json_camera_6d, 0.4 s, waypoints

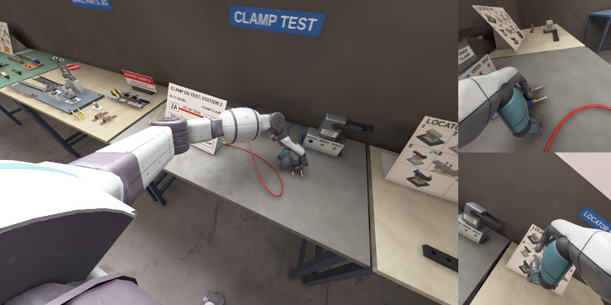R 686 38 461, 13 44 89, 43 -83 35, 11, tips 24 36 134, 26 81 135, 9 55 93. L 300 82 826, -3 89 45, -99 -10 12, 17, tips 24 -32 133, 26 -85 135, 9 -54 93. Base. Head 26 49. Camera 679, 0 -66 -75
{"right": {"position": [0.686, 0.038, 0.461], "rotation": [-0.894, -0.339, 0.294, 0.430, -0.834, 0.346], "gripper": 0.011, "thumb": [0.024, 0.036, 0.134], "index": [0.026, 0.081, 0.135], "middle": [0.009, 0.055, 0.093]}, "left": {"position": [0.300, 0.082, 0.826], "rotation": [-0.153, 0.441, -0.885, -0.988, -0.098, 0.122], "gripper": 0.017, "thumb": [0.024, -0.032, 0.133], "index": [0.026, -0.085, 0.135], "middle": [0.009, -0.054, 0.093]}, "base": [0.000, 0.000, 0.000], "head": [0.461, 0.847]}

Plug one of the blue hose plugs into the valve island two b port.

{"right": {"position": [0.687, 0.036, 0.462], "rotation": [-0.894, -0.339, 0.293, 0.430, -0.834, 0.345], "gripper": 0.011, "thumb": [0.025, 0.036, 0.133], "index": [0.026, 0.081, 0.135], "middle": [0.009, 0.055, 0.093]}, "left": {"position": [0.297, 0.083, 0.827], "rotation": [-0.142, 0.439, -0.887, -0.988, -0.119, 0.099], "gripper": 0.018, "thumb": [0.024, -0.031, 0.133], "index": [0.025, -0.086, 0.136], "middle": [0.009, -0.054, 0.093]}, "base": [0.000, 0.000, 0.000], "head": [0.461, 0.847]}
